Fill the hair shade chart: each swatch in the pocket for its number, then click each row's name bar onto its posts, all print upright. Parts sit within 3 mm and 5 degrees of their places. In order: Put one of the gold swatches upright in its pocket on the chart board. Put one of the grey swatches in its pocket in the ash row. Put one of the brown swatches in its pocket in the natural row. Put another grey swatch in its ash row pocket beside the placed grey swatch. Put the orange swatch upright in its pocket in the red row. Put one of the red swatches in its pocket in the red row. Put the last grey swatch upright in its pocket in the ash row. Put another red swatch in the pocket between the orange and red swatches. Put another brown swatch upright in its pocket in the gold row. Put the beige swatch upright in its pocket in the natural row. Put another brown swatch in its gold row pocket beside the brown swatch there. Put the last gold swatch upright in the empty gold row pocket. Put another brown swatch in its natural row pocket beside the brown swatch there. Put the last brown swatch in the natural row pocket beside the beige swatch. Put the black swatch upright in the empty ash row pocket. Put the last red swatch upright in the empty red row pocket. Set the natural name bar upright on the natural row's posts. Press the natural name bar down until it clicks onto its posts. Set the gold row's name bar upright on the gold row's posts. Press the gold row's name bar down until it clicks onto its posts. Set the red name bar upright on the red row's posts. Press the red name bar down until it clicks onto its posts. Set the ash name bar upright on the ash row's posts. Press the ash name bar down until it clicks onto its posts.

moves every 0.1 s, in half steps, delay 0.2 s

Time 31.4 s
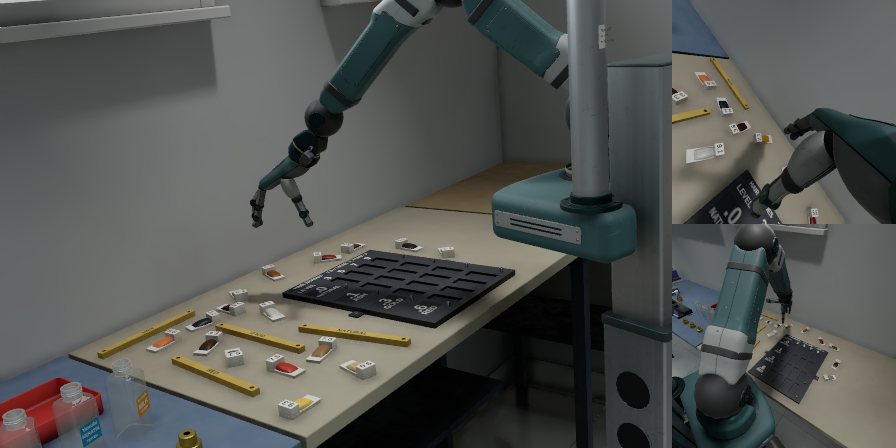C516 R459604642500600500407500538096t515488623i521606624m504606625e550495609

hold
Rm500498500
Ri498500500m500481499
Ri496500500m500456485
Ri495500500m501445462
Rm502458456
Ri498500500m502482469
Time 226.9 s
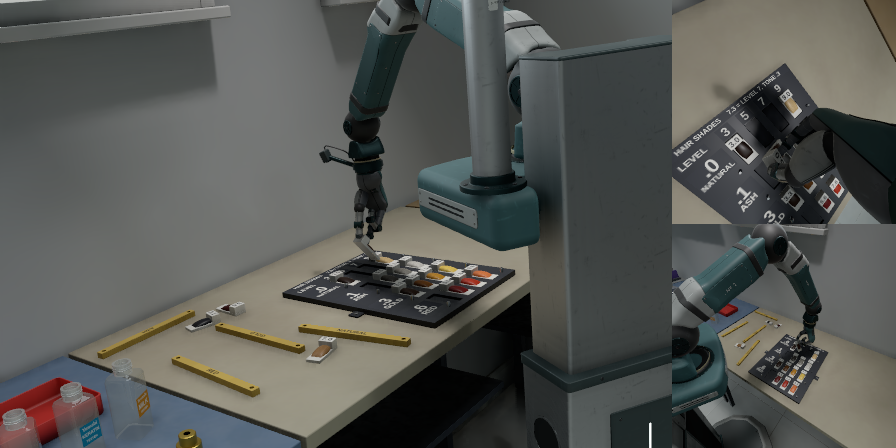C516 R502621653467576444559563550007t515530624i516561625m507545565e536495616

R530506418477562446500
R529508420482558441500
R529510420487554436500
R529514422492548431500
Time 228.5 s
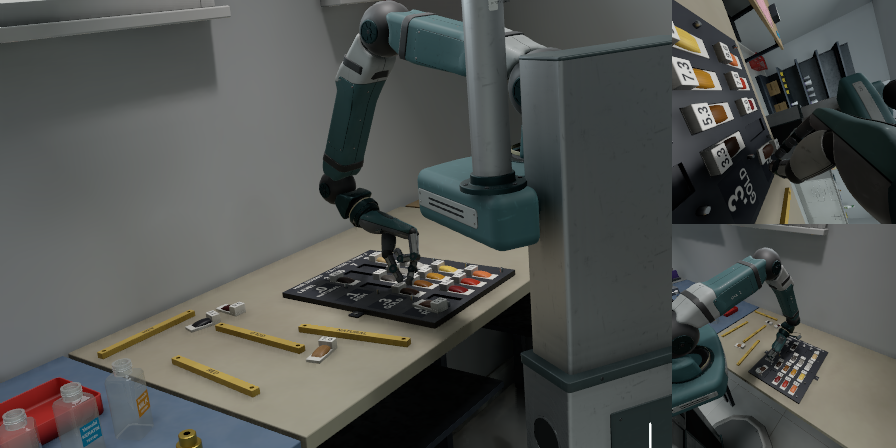C516 R518630615503587451590476462000t515536624i516556626m506543574e520513615

R527484461529506506500t500492500i499510500
R539488441541512511500t500493500i499510500
R547498434544514514500
R546510436542516513500
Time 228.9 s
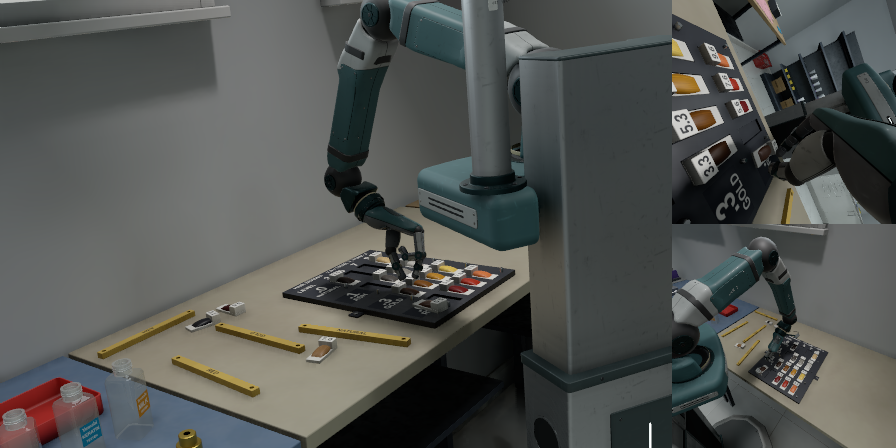C516 R522628610498594466589486456008t515529624i516562626m506544574e523498608

R535518452532512511500
R522520472519508508500
R511516488507504504500
R505510497
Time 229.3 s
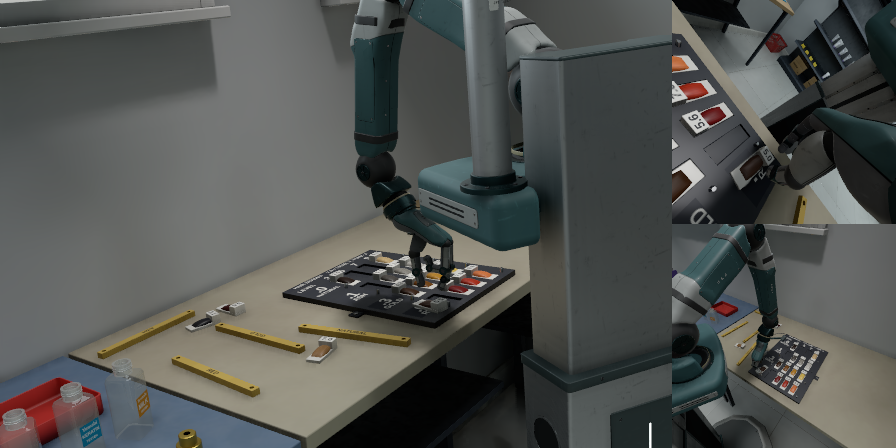C516 R530631599487599495584508446013t515527624i515567626m506544574e524489602

R502504498500500500500
R500502500
hold
hold
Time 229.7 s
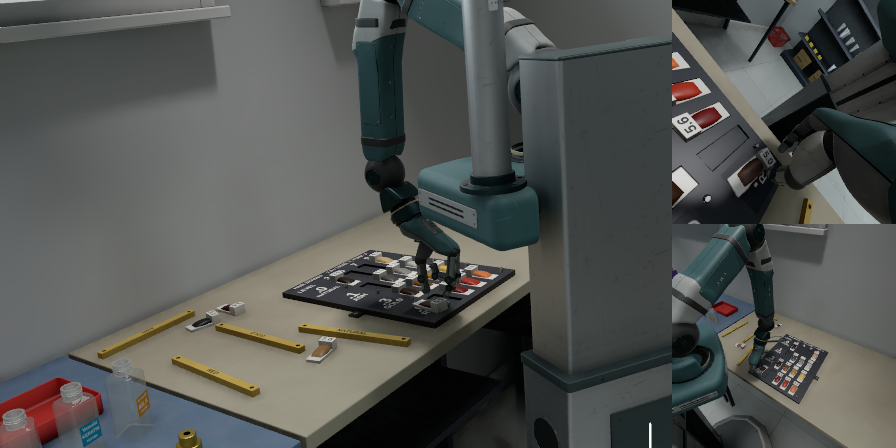C516 R531633598486599497583510445013t515527624i515567626m506544574e524490602

R500512502500498502500
R500526502t500506500i500495500
R500526500
R500518500i500494500
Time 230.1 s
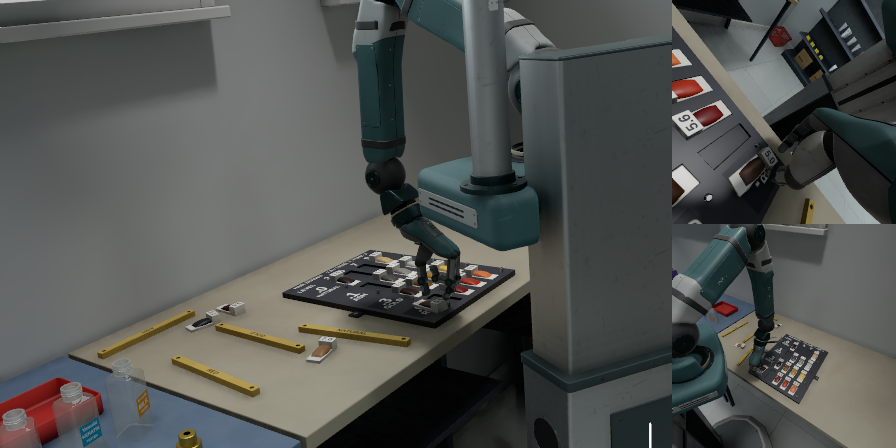C516 R531636598485599496583511446010t515529624i515565626m506543574e523493603

R502510500t500504500i500494500
Rt500501499i500497499
Rt501506498i501494498m500500498
Rt501507498i501494498m500500497
